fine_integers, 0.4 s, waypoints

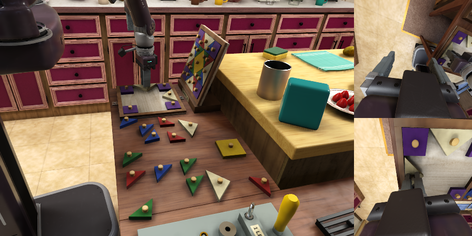R 431 80 41, 0 0 -100, 3 -100 0, 12. L 450 283 196, 1 0 -100, 0 -100 0, 94. Base. Camera 132 -820 502, 37 74 -55, 91 -42 5
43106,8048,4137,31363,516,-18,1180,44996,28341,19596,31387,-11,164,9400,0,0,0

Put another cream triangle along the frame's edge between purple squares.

42995,8381,3408,31372,526,8,22,44971,28354,19600,31387,-11,153,9400,-22,0,2
